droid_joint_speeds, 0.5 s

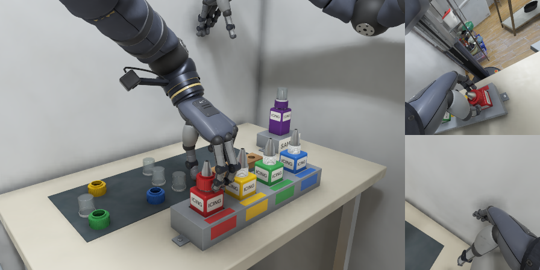R joints 64 26 -40 83 36 -89 32, 681 -191 313, 0 0 -100, 100 0 0, 96, tips 15 -12 123, 21 106 124, 4 106 125, -13 107 122, -28 104 102. L joints 83 26 -115 89 119 -79 -122, 400 121 101, 0 0 -100, 100 9 0, 37, tips 15 -21 124, 24 -73 125, 6 -73 125, -10 -42 56, -22 -42 51. Torso joints 827. Camera 20 504 374, 67 -66 -34, -70 -72 0

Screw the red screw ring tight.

[0.00, 0.01, 0.00, 0.00, 0.00, 0.01, 0.00, 0.00, 0.000, 0.000, 0.000, 0.000, 0.000, 0.000, 0.000, 0.000, 0.000, 0.000, 0.000, 0.000, 0.000, 0.000, 0.000, 0.03, 0.58, -0.09, 0.49, -0.01, 1.17, 1.46, 0.54, 0.000, 0.002, 0.000, 0.000, -0.002, 0.000, 0.000, -0.002, 0.000, 0.001, 0.003, 0.010, -0.001, 0.001, 0.011, 0.001]
